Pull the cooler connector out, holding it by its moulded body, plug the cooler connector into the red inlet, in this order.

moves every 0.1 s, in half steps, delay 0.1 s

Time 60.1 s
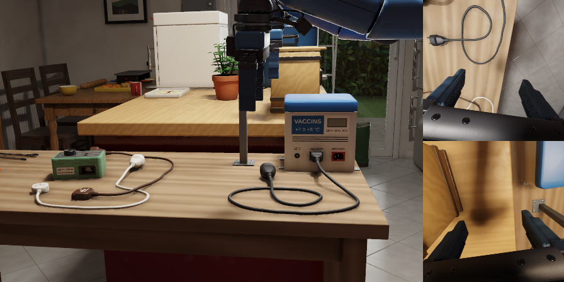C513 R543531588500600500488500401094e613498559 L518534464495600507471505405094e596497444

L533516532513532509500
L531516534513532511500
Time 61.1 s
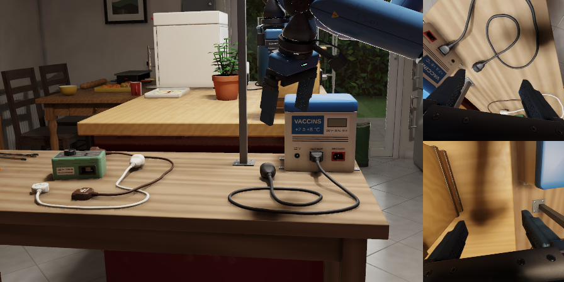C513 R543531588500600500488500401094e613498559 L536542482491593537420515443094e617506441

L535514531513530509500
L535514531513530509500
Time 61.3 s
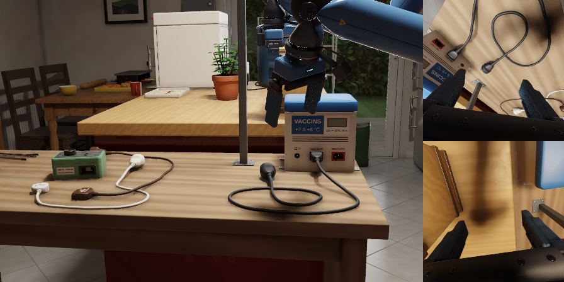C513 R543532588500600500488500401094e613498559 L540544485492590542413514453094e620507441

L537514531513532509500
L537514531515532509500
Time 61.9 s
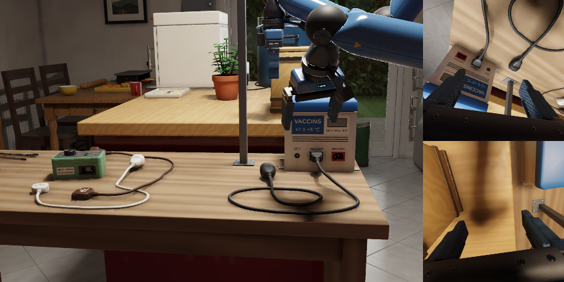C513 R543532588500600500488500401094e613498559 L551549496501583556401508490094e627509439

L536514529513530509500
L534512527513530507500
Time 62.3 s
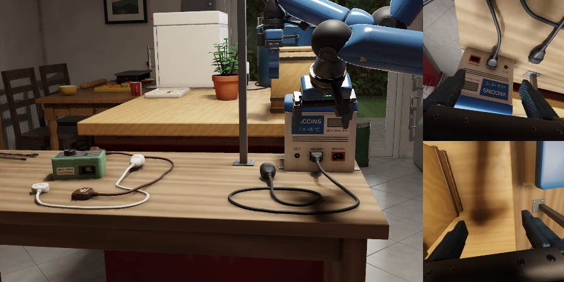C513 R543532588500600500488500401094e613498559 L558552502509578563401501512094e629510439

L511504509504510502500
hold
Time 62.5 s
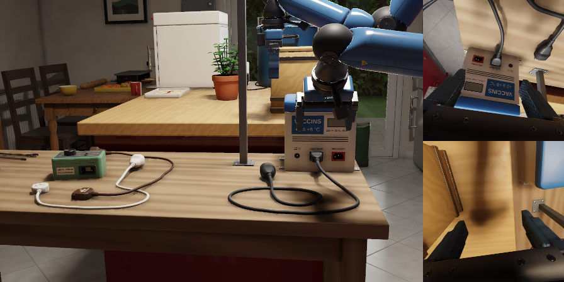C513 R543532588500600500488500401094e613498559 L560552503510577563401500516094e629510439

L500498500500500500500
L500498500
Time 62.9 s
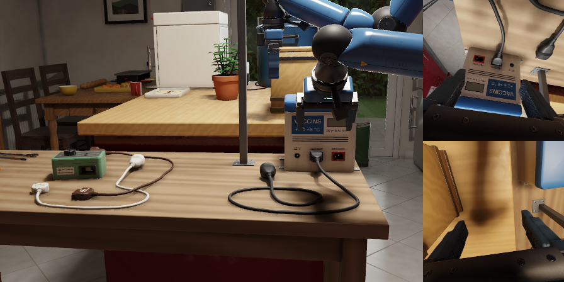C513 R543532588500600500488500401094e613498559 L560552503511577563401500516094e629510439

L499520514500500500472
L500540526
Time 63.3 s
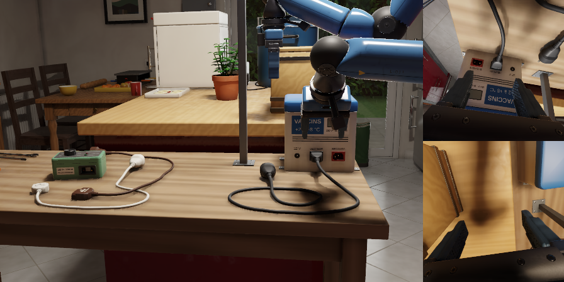C513 R543531588500600500488500401094e613498559 L560561509511576563401500517054e627509441

L500572546500500502485
L501562540500500502500
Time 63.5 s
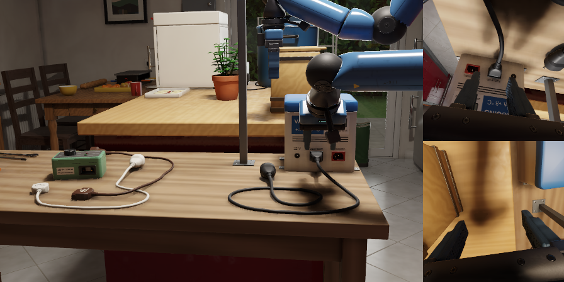C513 R543532588500600500488500401094e613498559 L560569514511576563402500517039e624508443

L502546532
L502528520
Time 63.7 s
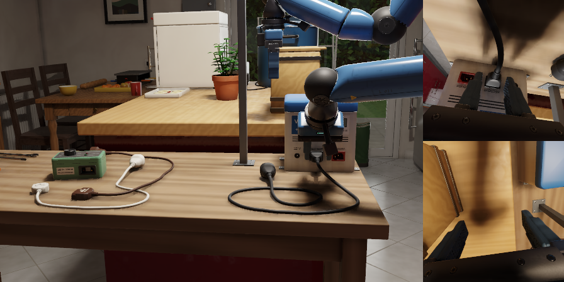C513 R543532588500600500488500401094e613498559 L560574518511576563402500518039e622507445

L501514512
L500506506
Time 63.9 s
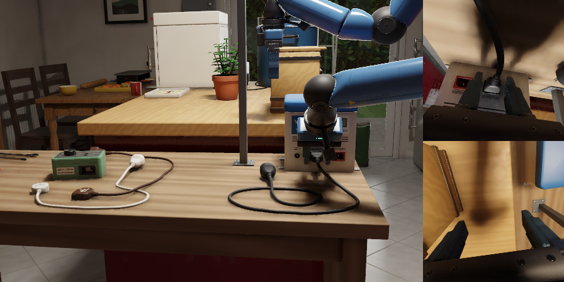C513 R543532588500600500488500401094e613498559 L560576519511576563402500518039e621507446

hold
hold
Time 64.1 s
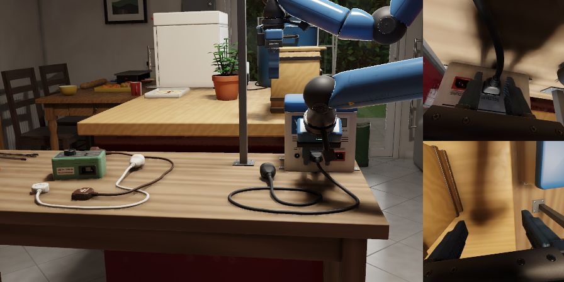C513 R543532588500600500488500401094e613498559 L560577519511576563402500518039e620507446

L502500498498500500461
hold
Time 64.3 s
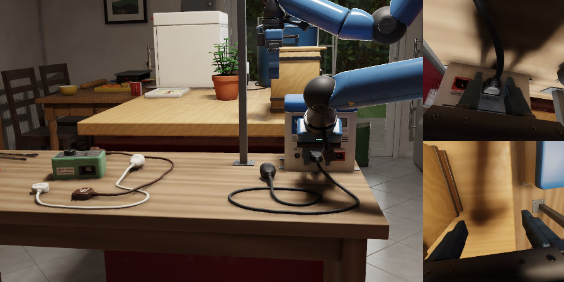C513 R543532588500600500488500401094e613498559 L560577519511577563402500518039e621507446

L500500500
hold
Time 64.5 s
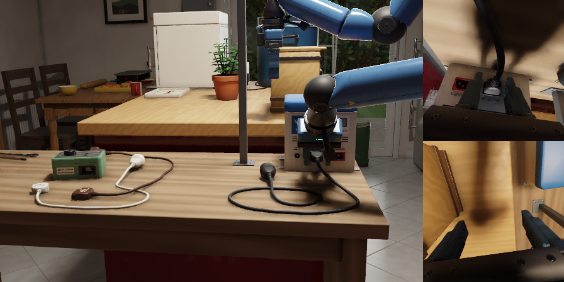C513 R543532588500600500488500401094e613498559 L560577519511577563402500518039e621507446

hold
hold
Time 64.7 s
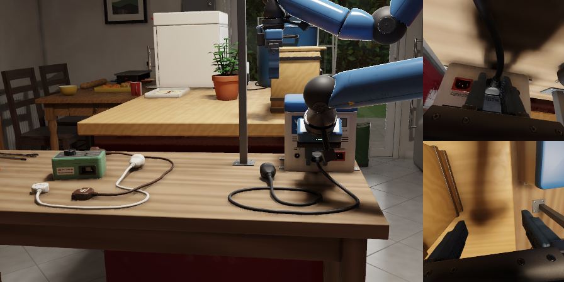C513 R543532588500600500488500401094e613498559 L560577519511577563402500518026e621507446

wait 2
L499498492
L499498486
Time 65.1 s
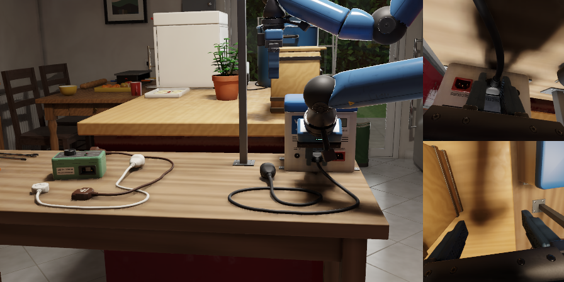C513 R543532588500600500488500401094e614498559 L560577519511577563402500518026e621507446

L497498482
L496498478
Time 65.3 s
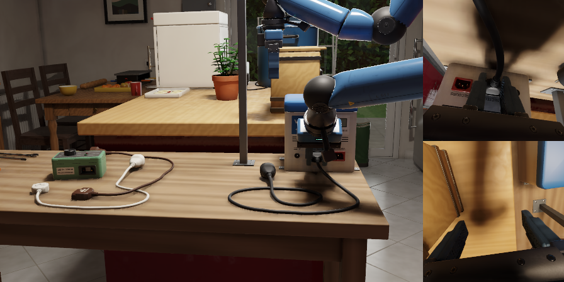C513 R543532589500600500487500401094e614498559 L560577519511577563402500518026e621507446

L496498476500500500500
L496498474
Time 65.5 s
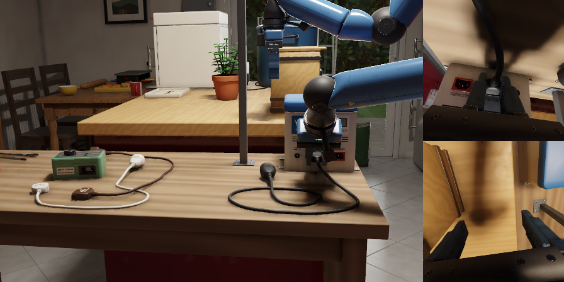C513 R544532589500600500487500401094e614498559 L560577519511576563402500518026e621507446

L496498472
L496498470
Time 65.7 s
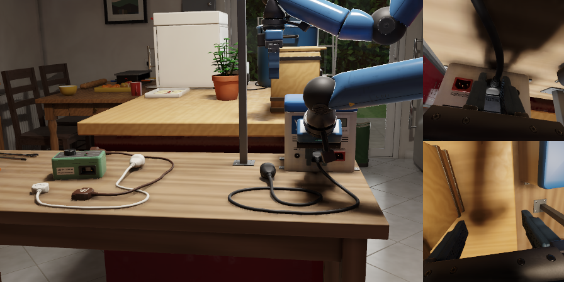C513 R544532589500600500487500401094e614498559 L560577519511576564402500518026e621507446

L496498470
L496498470
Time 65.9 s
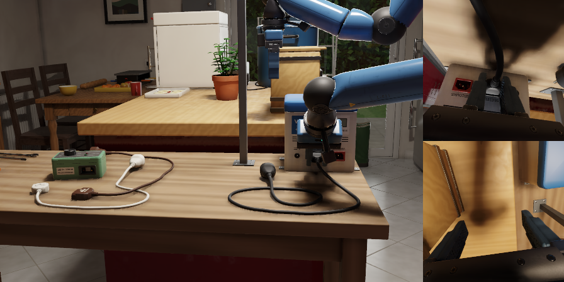C513 R543532589500600500488500401094e613498559 L559577517511576563402500518026e621507445

L496498476
L497498488
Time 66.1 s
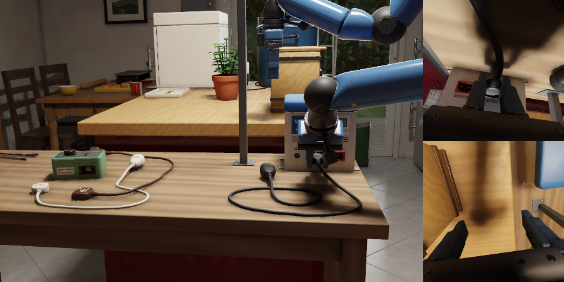C513 R543531587500600500488500401094e613498559 L559577513511577563402500517026e622508444

L500500498
hold
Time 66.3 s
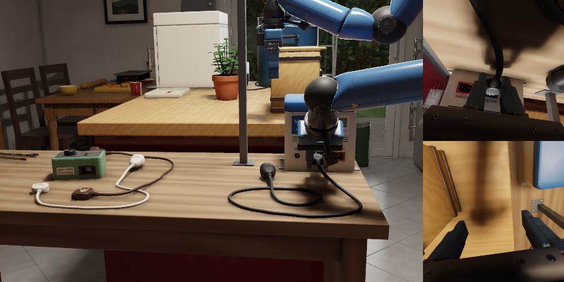C513 R543531587500600500488500401094e613498559 L559577512511577563402500517026e622508444

L500500502
hold
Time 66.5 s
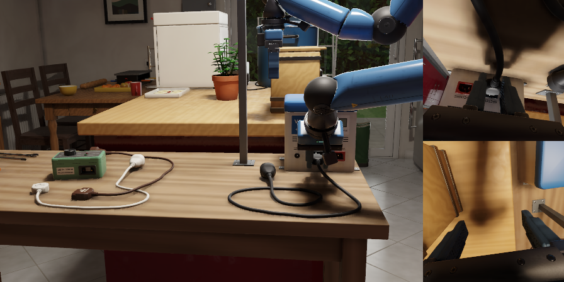C513 R543532588500600500488500401094e613498559 L559577513511577563402500518026e622508444

hold
hold
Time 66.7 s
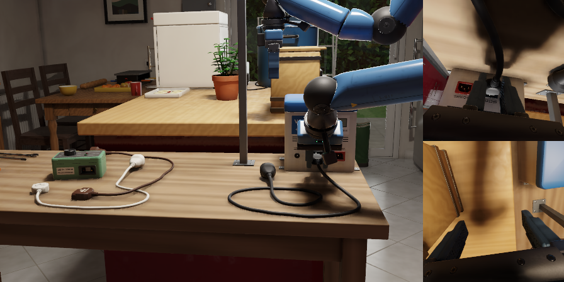C513 R543532588500600500488500401094e613498559 L559577513511577563402500518026e622508444

hold
L500498498
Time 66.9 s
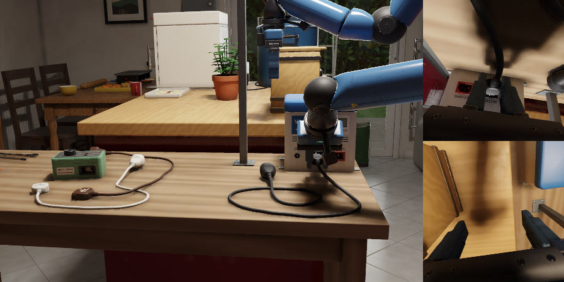C513 R543531588500600500488500401094e613498559 L559577513511577563402500518026e622508444

hold
hold
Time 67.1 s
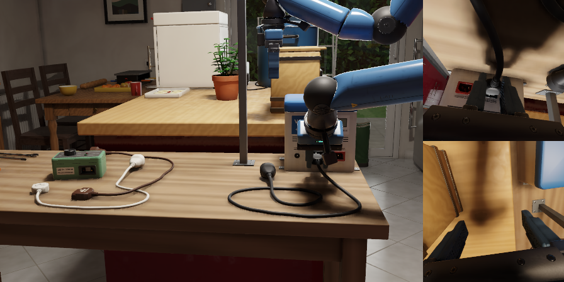C513 R543532588500600500488500401094e613498559 L559576513511577563402500518026e622508444

L502500500
hold
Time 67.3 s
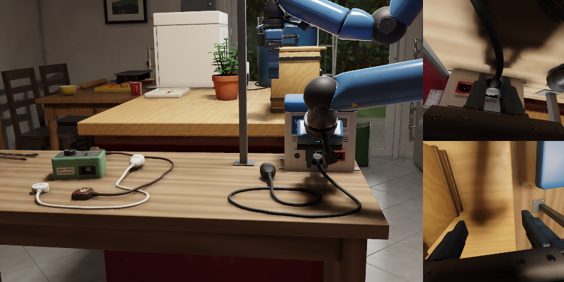C513 R543532588500600500488500401094e613498559 L559577513511577563402500518026e622508444

L508500497
L518500497
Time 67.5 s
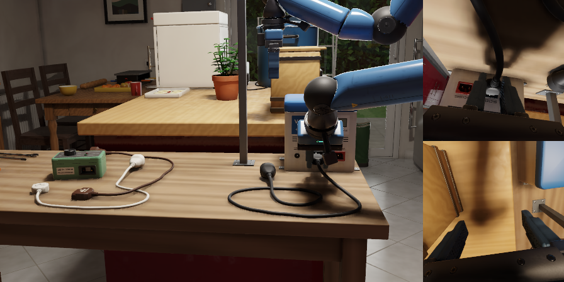C513 R543532588500600500488500401094e613498559 L559577513511577563402500518026e622508444

L534500495
L546498492
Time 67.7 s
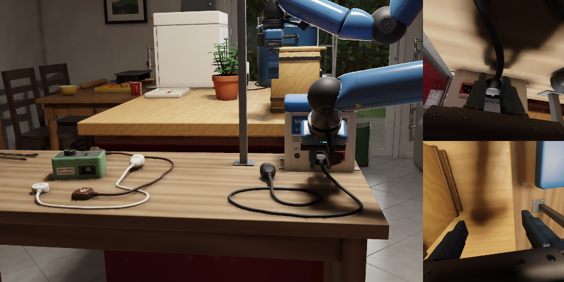C513 R543532588500600500488500401094e613498559 L563577512511577563402500518026e626509443

L548500492
L540500495
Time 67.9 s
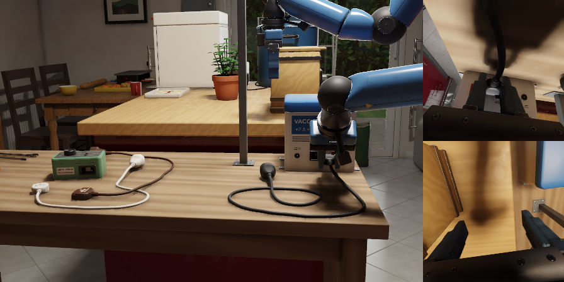C513 R543532588500600500488500401094e613498559 L568577511511577563402500518026e631510440

L528500498
L514500503
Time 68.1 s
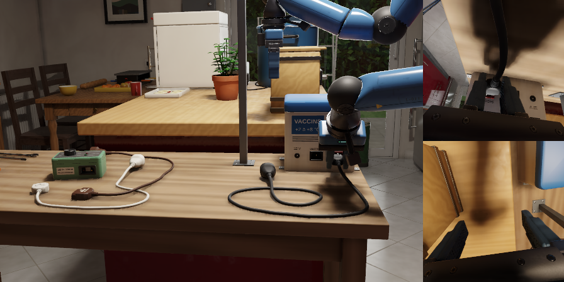C513 R543531588500600500488500401094e613498559 L571577511511577563402500518026e633510439

L505500508
L501498510
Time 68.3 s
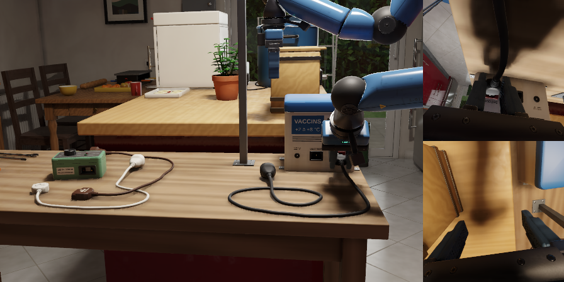C513 R543532588500600500488500401094e613498559 L572577512511577563402500518026e634510439

L501498510
L503500508
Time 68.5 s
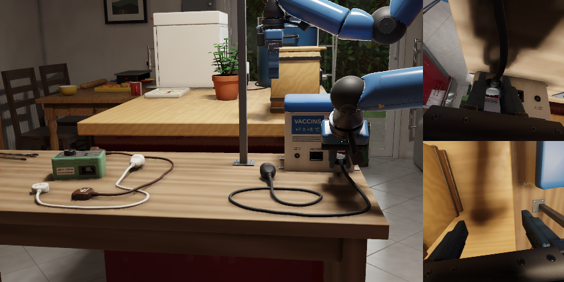C513 R543532588500600500488500401094e613498559 L572577513511577563402500518026e633510440

L502500506
hold
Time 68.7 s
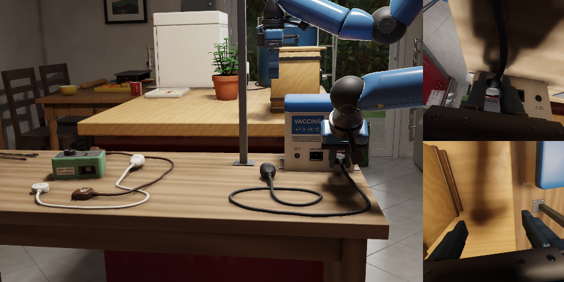C513 R543532588500600500488500401094e613498559 L572577513511577563402500518026e633510440

hold
hold
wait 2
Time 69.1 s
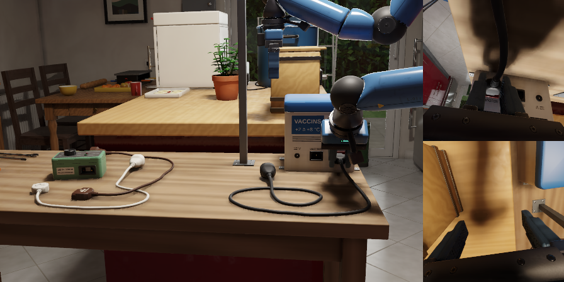C513 R543532588500600500488500401094e613498559 L572577514511577563402500518026e633510440

L500500502
hold
hold
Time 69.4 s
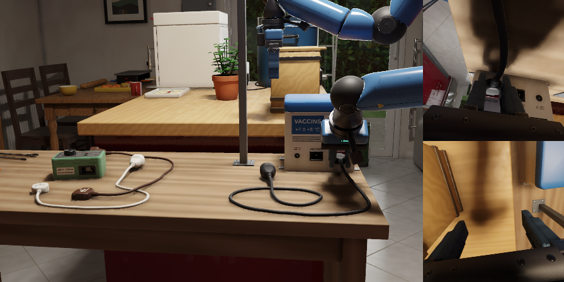C513 R543532588500600500488500401094e613498559 L572577514511577563402500518026e633510440

hold
L503500508
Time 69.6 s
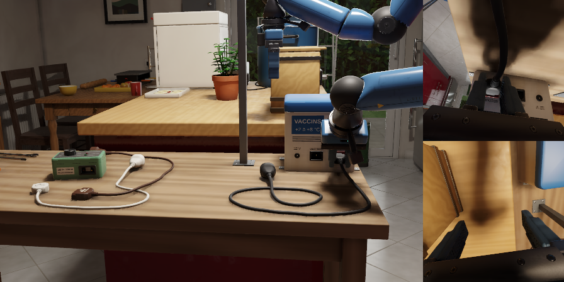C513 R543532588500600500488500401094e613498559 L572577514511577563402500518026e633510440

L503500514
L503500518
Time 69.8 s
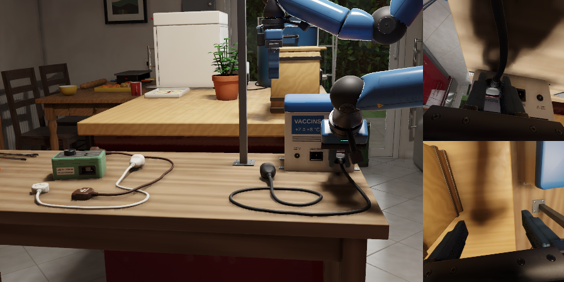C513 R543531588500600500488500401094e613498559 L572577515511577563402500517026e633510440

L504500520
L503500512
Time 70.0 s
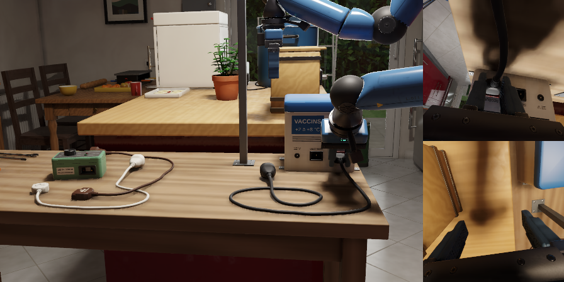C513 R543531587500600500488500401094e613498559 L572577515511577563402500517026e633510440

L502500502500500500510
L502500500500500500508
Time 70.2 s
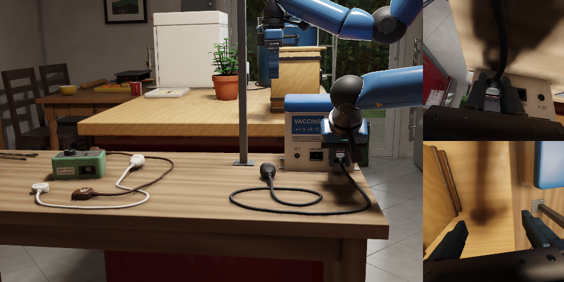C513 R543532588500600500488500401094e613498559 L572577516511577563402500517026e633510440

hold
hold
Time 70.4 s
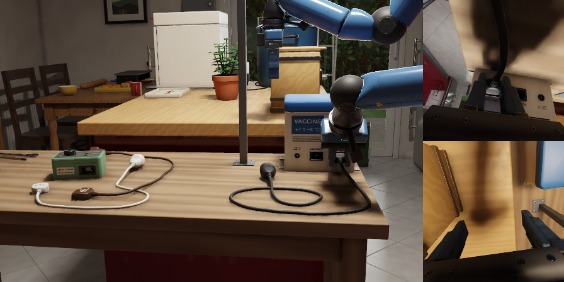C513 R543532588500600500488500401094e613498559 L573577516511577563402500517030e633510440

hold
hold
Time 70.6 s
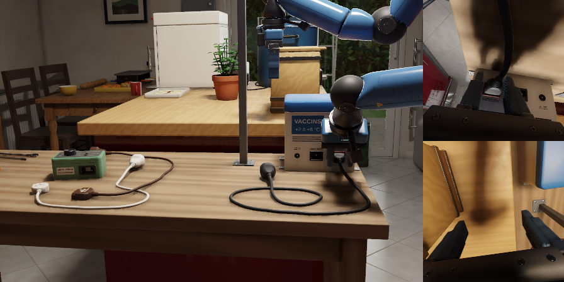C513 R543532588500600500488500401094e614498559 L573577516511577563402500517034e633510440

L498500498
L497498484
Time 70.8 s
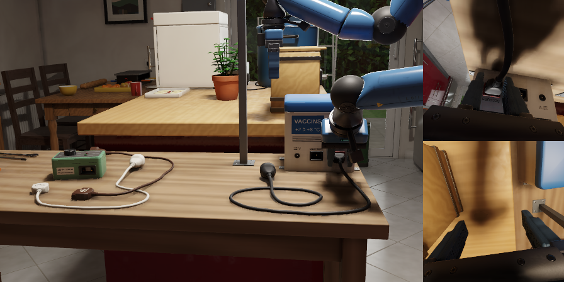C513 R543532588500600500488500401094e613498559 L573577516511577563402500517034e633510440

L494498470
L493498464
